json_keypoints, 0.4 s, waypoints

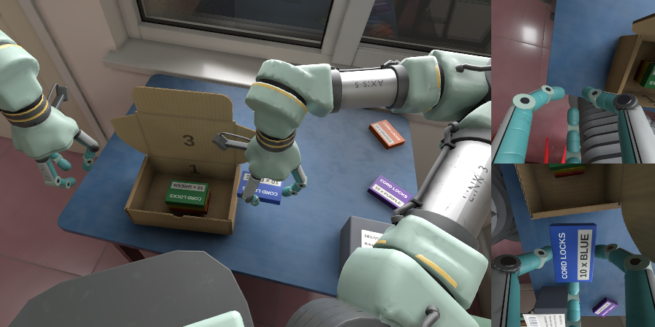R 339 -267 119, 0 -2 -100, 50 -87 2, 57, tips 0 -37 146, 34 19 146, -29 17 145. L 472 89 136, 0 1 -100, 23 -97 -1, 29, tips 0 23 147, 19 -11 147, -20 -11 146. Base. Camera 65 -124 620, 55 -19 -81, -29 -96 2
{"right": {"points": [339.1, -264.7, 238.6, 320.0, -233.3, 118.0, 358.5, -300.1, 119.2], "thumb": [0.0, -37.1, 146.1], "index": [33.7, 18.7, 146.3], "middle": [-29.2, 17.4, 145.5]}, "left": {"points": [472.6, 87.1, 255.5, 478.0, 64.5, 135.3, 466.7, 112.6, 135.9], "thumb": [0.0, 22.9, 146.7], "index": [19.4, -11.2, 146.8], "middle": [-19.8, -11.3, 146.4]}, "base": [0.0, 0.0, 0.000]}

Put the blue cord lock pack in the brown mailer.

{"right": {"points": [395.3, -137.0, 231.1, 377.4, -112.5, 110.9, 413.6, -163.0, 111.3], "thumb": [0.0, -26.6, 144.1], "index": [21.2, 8.5, 142.4], "middle": [-20.0, 13.0, 142.7]}, "left": {"points": [472.6, 87.5, 255.5, 478.0, 65.1, 135.2, 466.7, 112.8, 135.8], "thumb": [0.0, 22.3, 147.0], "index": [19.3, -11.3, 146.9], "middle": [-19.6, -11.3, 146.5]}, "base": [0.0, 0.3, 0.000]}
